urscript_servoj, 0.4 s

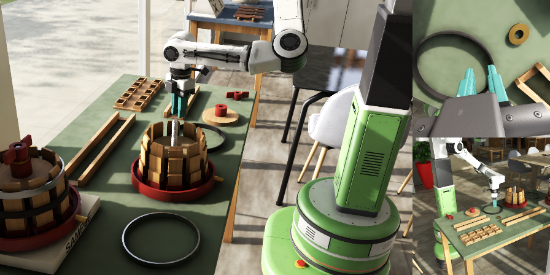R joints -112 52 109 110 -48 -88 -57, 580 214 83, 0 0 -100, 79 -61 0, 23. Torso joints 581. Base. Camera 291 1507 692, 13 -88 -47, -98 -18 7
servoj([-1.9566, 0.9115, 1.9051, 1.9157, -0.8389, -1.5305, -1.0008])
rq_move(193)
set_torso([0.581])
set_base([0.000, 0.000, 0.0000])

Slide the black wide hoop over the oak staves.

servoj([-1.9580, 0.8630, 1.9743, 1.9405, -0.7716, -1.5257, -1.0632])
set_base([0.000, 0.000, -0.0002])
